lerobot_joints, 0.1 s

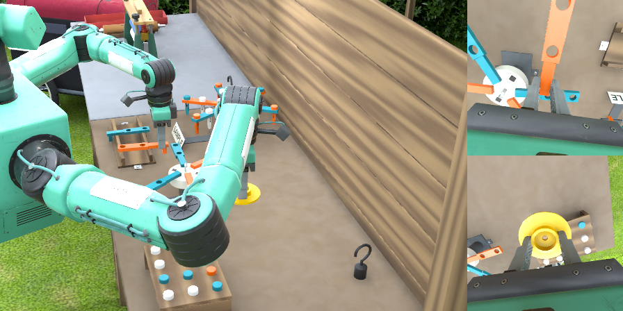R joints 132 76 -114 121 -74 99 -106, 439 -394 258, 1 0 -100, -50 -87 -1, 42. L joints 95 27 -88 113 96 -92 -118, 484 45 167, -1 0 -100, 41 91 0, 17. Torso joints 592. Base. Camera -304 -1392 1038, 51 71 -49, 81 -58 1
{"right_j1.pos": 131.9, "right_j2.pos": 76.4, "right_j3.pos": -113.9, "right_j4.pos": 121.4, "right_j5.pos": -73.7, "right_j6.pos": 98.8, "right_j7.pos": -105.8, "right_grip.pos": 39, "left_j1.pos": 94.8, "left_j2.pos": 26.9, "left_j3.pos": -88.3, "left_j4.pos": 112.6, "left_j5.pos": 95.6, "left_j6.pos": -92.0, "left_j7.pos": -118.2, "left_grip.pos": 15, "t1.pos": 591.7, "forward.pos": 0.0, "left.pos": 0.0, "turn_left.pos": 0.0}

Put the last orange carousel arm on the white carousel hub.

{"right_j1.pos": 131.9, "right_j2.pos": 76.4, "right_j3.pos": -113.9, "right_j4.pos": 121.5, "right_j5.pos": -73.7, "right_j6.pos": 98.8, "right_j7.pos": -105.7, "right_grip.pos": 30, "left_j1.pos": 94.4, "left_j2.pos": 20.0, "left_j3.pos": -87.8, "left_j4.pos": 109.2, "left_j5.pos": 95.1, "left_j6.pos": -91.6, "left_j7.pos": -135.1, "left_grip.pos": 0, "t1.pos": 592.5, "forward.pos": -0.1, "left.pos": 0.0, "turn_left.pos": 0.0}
